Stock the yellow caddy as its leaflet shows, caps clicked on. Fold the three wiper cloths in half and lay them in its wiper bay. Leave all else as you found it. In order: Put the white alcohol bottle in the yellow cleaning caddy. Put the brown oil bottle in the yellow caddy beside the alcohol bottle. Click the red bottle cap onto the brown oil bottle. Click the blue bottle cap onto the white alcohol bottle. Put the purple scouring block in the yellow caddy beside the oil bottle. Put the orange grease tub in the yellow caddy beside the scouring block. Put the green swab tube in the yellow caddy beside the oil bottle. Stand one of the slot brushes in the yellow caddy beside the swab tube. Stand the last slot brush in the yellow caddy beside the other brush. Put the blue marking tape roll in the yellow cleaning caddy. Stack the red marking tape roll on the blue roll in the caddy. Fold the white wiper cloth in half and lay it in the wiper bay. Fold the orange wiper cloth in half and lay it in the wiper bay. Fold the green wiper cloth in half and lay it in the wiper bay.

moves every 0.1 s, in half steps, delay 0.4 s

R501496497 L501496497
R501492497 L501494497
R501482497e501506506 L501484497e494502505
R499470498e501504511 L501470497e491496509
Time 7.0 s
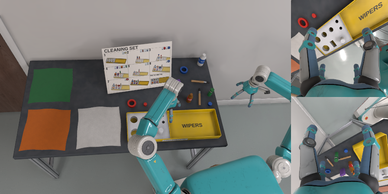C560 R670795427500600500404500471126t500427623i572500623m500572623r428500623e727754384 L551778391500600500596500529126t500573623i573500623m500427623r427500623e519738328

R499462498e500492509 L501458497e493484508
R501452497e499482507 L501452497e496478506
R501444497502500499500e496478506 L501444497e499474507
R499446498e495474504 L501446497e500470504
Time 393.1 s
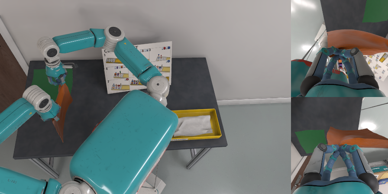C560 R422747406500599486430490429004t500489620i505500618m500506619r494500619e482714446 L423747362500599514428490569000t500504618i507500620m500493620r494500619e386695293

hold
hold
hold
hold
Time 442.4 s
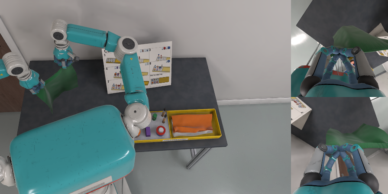C560 R425747431492599489401490487003t500491619i508500619m500507619r493500618e498714431 L399748396509599511486490599002t500509620i509500620m500493619r493500619e336691347

hold
hold
hold
hold
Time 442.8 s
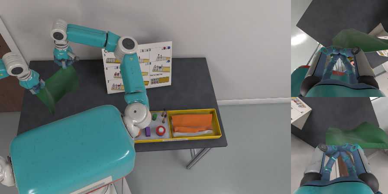C560 R425748431492599489401490486003t500491619i508500619m500507619r493500618e498714431 L399748396509599511486490599002t500509620i509500620m500493619r493500619e336691347

hold
hold
hold
hold
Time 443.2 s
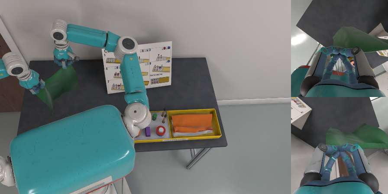C560 R425748431492599489401490486003t500491619i508500619m500507619r493500618e498715431 L399748396509599511486490599002t500509620i509500620m500493619r493500619e336691347

hold
hold
hold
hold
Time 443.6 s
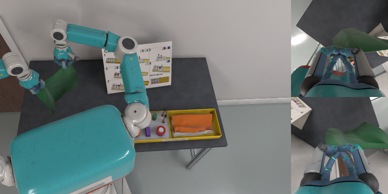C560 R425748431492599489401490486003t500491619i508500619m500507619r493500618e498715431 L399748396509599511486490599002t500509620i509500620m500493619r493500619e336691347

hold
hold
hold
hold
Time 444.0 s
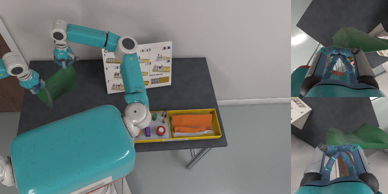C560 R425748431492599489401490486003t500491619i508500619m500507619r493500618e498714431 L399748396509599511486490599002t500509620i509500620m500493619r493500619e336691347

hold
hold
hold
hold
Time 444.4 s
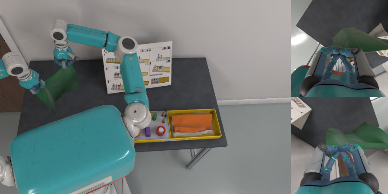C560 R425748431492599489401490486003t500491619i508500619m500507619r493500618e498714431 L399748396509599511486490599002t500509620i509500620m500493619r493500619e336691347

hold
hold
hold
hold
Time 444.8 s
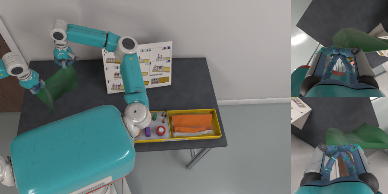C560 R425748431492599489401490486003t500491619i508500619m500507619r493500618e498714431 L399748396509599511486490599002t500509620i509500620m500493619r493500619e336691347

hold
hold
hold
hold
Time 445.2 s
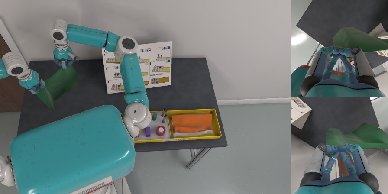C560 R425748431492599489401490486003t500491619i508500619m500507619r493500618e498714431 L399748396509599511486490599002t500509620i509500620m500493619r493500619e336691347

hold
hold
hold
hold
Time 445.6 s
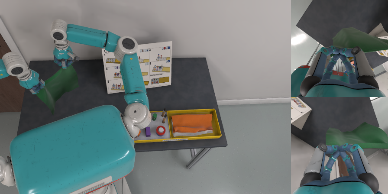C560 R425748431492599489401490486003t500491619i508500619m500507619r493500618e498714431 L399748396509599511486490599002t500509620i509500620m500493619r493500619e336691347

hold
B499500500
B491500500
B479500500
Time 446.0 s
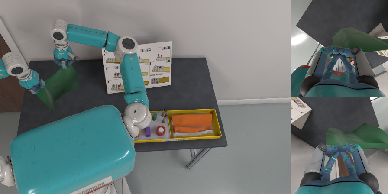C560 R425748431492599489401490486003t500491619i508500619m500507619r493500618e498714431 L399748396509599511486490599002t500509620i509500620m500493619r493500619e336691347

B466500501
B455500501
B447500501
B442500502
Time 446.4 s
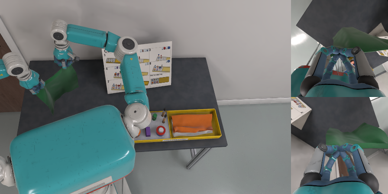C560 R425748430492599488401490486003t500491619i508500619m500507619r493500618e499714430 L399748395509599511486491599002t500509620i509500620m500493619r493500619e337691346

B440500502
B440500503
B443500503
B450500502
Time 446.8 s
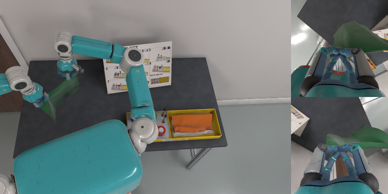C560 R433747412492599489401490486003t500491619i508500619m500507619r493500618e506714413 L407747377509599511486490599002t500509620i509500620m500493619r493500619e345691328

B460500502
B472500502
B485500502
B495500499
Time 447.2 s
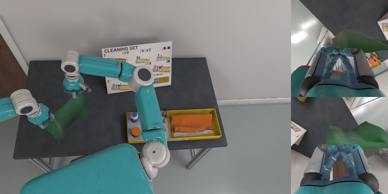C560 R444747388492599489401490486003t500491619i508500619m500507619r493500618e517714389 L418747353509599511485490598002t500509620i509500620m500493619r493500619e355691305

B500500492
B501500482
B500500470
L505496496 B500499462
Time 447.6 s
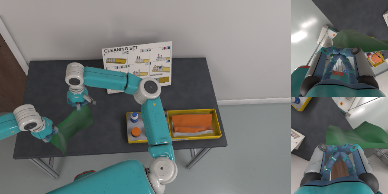C560 R449747376492599489402490486003t500491619i508500619m500507619r493500618e522714378 L423747341508599511485490598002t500509620i509500620m500493619r493500619e361691293

R503496496 B501497455
R501498502 B501496448
B501495441
R502498499500502500500 B501493437
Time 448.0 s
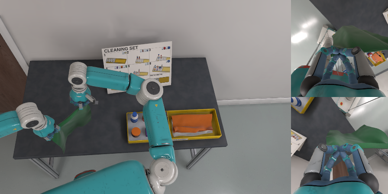C560 R453748378491599489401490490003t500491619i508500619m500507619r493500618e526714376 L425748344509599510489490599002t500509620i509500620m500493619r493500619e361691297

L502496499 B500490435
R502498499 Lt500485490 B500488432
B499486427
Ri479500485 L503498501 B499483426
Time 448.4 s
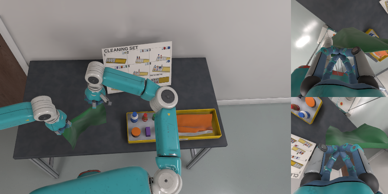C560 R469747380490599491401490505002t500491619i508500619m500507619r493500618e541715367 L437748351511599509505490599002t500509620i509500620m500493619r493500619e366691315

Lm500521484 B499480423
B500477424
Rr520500486 B500474425
B501472426
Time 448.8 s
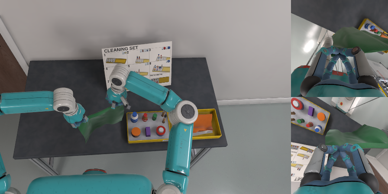C560 R492747380488599493404490527002t500492619i508500619m500507619r493500618e560715352 L454747358512599507526490596002t500509620i509500620m500493619r494500619e378691338

L499498498 B502469426
R502496499 B504466427
Rm500480485 B505464436
B506462452
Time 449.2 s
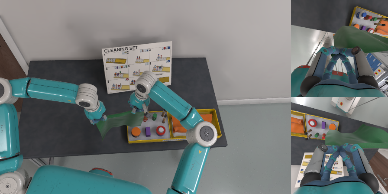C560 R516747373487599496413490549002t500492619i508500619m500507619r493500618e575715330 L474747362513599504548490587002t500509620i509500620m500493619r494500619e395691360

R494498501 B506459463
B505457471
B504455480
B503454481
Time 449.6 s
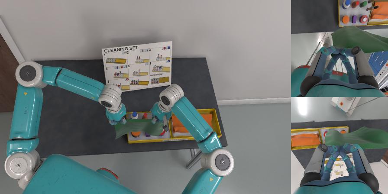C560 R540747361486599500428490569002t500492619i508500619m500507619r493500618e586714305 L496748360514599500568490573003t500509620i509500620m500494619r494500619e419691378

B502453485
B502452492
R497496499
B506451500
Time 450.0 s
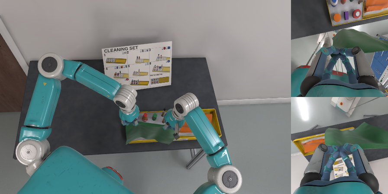C560 R551748355486599501438490578002t500492619i508500619m500507619r493500618e589715292 L508748359514599498577491563003t500509620i509500620m500493619r494500619e434691387

B516451503
B529451514
L504502509 B540452519
R504502509 B549453520
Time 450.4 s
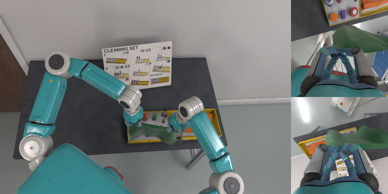C560 R555747352486599502441490580001t500492619i508500619m500507619r493500618e590714288 L512748358514599498580490560003t500509620i509500620m500493619r494500619e439691389

B556454520
R498496496500498500500 B561455521
B563456522
R498498501 B562457522
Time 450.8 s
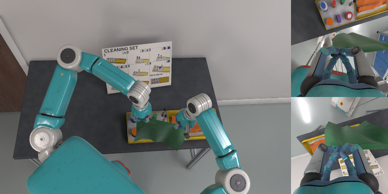C560 R564747358486599503444490582001t500492619i508500619m500507619r493500618e598714293 L521747366514599497581490557003t500509620i509500620m500493619r494500619e450691400

B559458521
B553458522
B545459522
L493494495 B535459523
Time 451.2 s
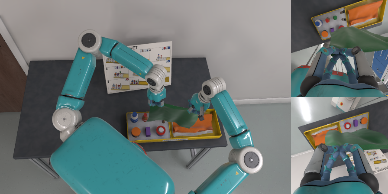C560 R581747378486599502444490582001t500492619i508500619m500507619r493500618e614714313 L538748386514599497582490557003t500509620i509500620m500493619r494500619e467691420

B522460523
L496496495 B510460524
hold
hold
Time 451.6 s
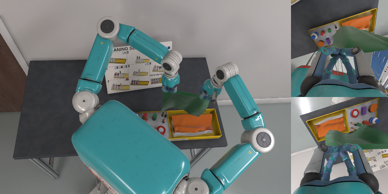C560 R596748395486599502444490582001t500492619i508500619m500507619r493500618e628714330 L553748403513599497582491556003t500509620i509500620m500493619r494500619e482691437

hold
hold
hold
hold
